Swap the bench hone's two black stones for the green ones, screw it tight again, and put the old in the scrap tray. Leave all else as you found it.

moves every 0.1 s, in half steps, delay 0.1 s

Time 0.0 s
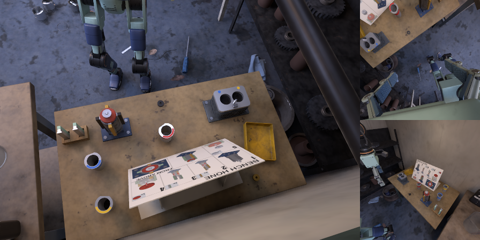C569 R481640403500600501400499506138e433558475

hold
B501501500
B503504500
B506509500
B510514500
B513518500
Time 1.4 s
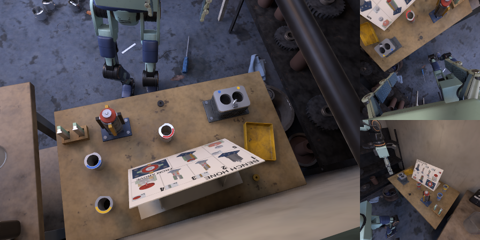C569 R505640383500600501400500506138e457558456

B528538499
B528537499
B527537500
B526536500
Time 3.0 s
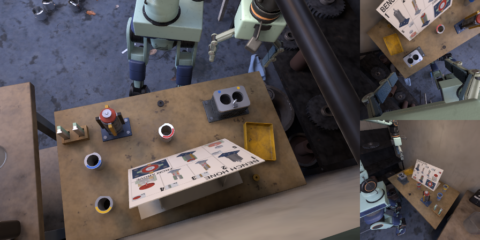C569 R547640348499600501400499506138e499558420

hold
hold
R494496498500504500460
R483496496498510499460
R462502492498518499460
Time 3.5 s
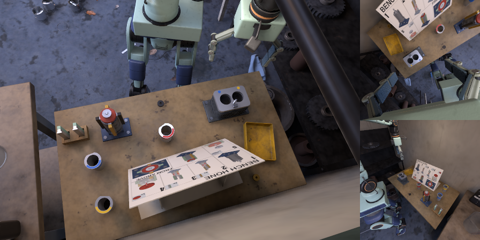C569 R546640348499600501400499507137e499558421

R443512489500524500460
R423522483500530500460
R408532480500536500460
R399536479500538500460
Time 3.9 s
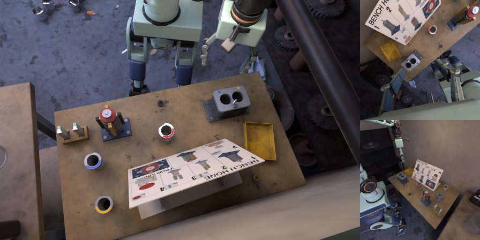C569 R535642346500600500403500524089e496557423

R399540479499538502474
R400540477499536502500
R399540479499536502500
R399540479499538502500
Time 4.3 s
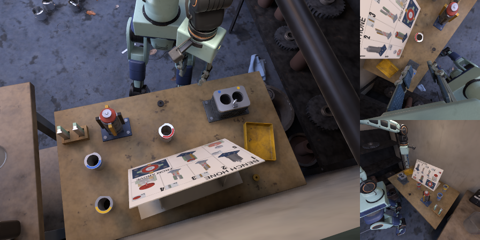C569 R513651342500600500414500550048e493557424

R402540478499538502500
R399540479500536500500
R397540478500536500500
R397540478499538502500
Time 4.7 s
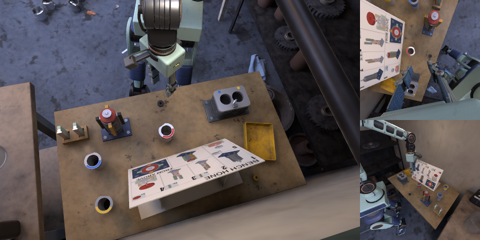C569 R492659337501600500431500572048e493558419

R399540479499536502500
R401540480499536502500
R402540478499536502500
R406540479499536502500
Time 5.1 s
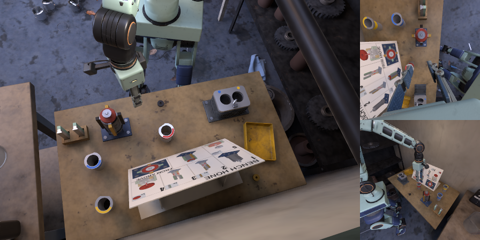C569 R470668333501600500454500589048e491560408

R411542482499534502500
R432538486499528502500
R453534491499522502500
R476528493499514502500
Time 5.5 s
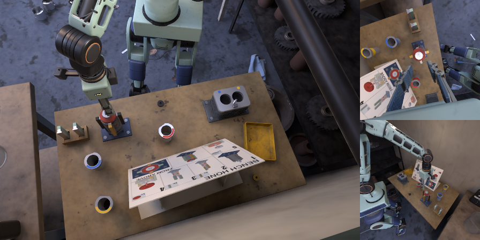C569 R452677329501600500477500597048e488564396

R491524499
R500518500
R502508501
R500504500
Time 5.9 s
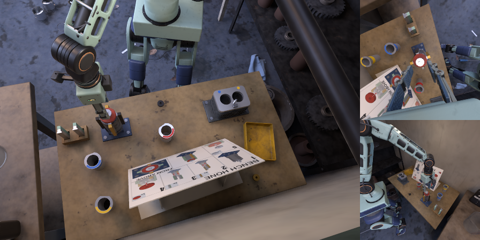C569 R448682328500600500483500599048e487566392

hold
hold
hold
hold
R498512499
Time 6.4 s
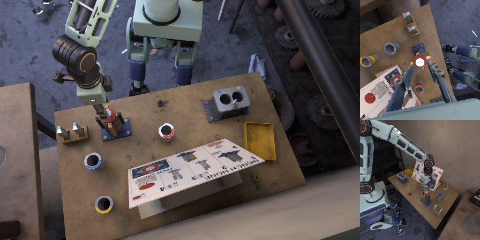C569 R448683328500600500483500599048e487567392

R497526501
R497542501
R496550499
R497542501
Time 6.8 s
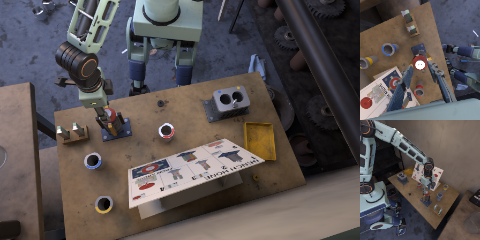C569 R448689328500600500483500599048e487568389

R500526500500506500500e504510483
R500512500500528500500e512508486
R500504500500552500500
R500500500500564500500
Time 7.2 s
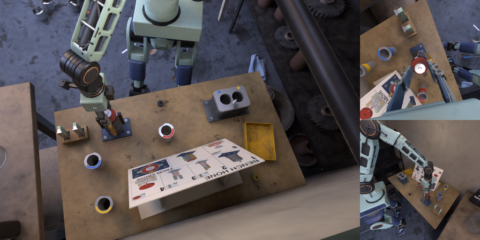C569 R447694328500600500497500600048e487571385

R500500500498562499500
R500500500500538500500
R500500500500512500500
hold
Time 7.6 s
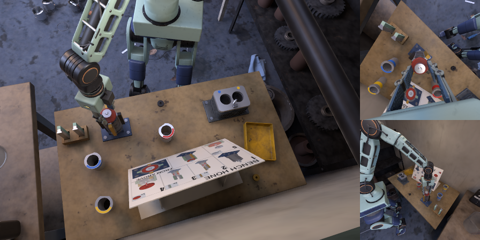C569 R447694328500600500532500595048e490571383

R500500500500500500460
R500500500500500500460
R500500500500498500460
R500500500500498500460
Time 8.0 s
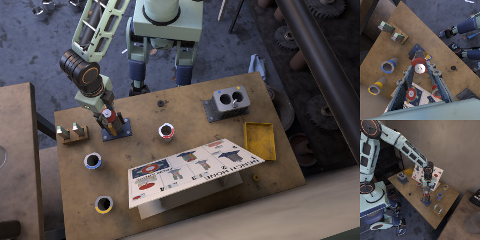C569 R447694328500600500532500595034e490571383

R500500500500500500500
hold
R500500500500492500500
R500500500500456500500
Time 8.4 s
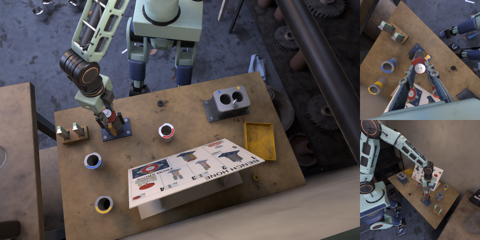C569 R447694328500600500531500595030e490571384

R500500500500416500500
R500500500500396500500
R500500500499392502500
R500500500499394502500
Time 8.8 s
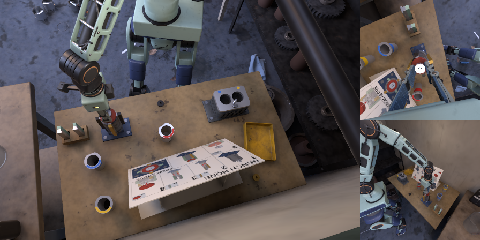C569 R447694328500600500470500595030e486570385

R500500500502392501500
R500498500502394501500
R500498500502394501500
R500498500501392503500
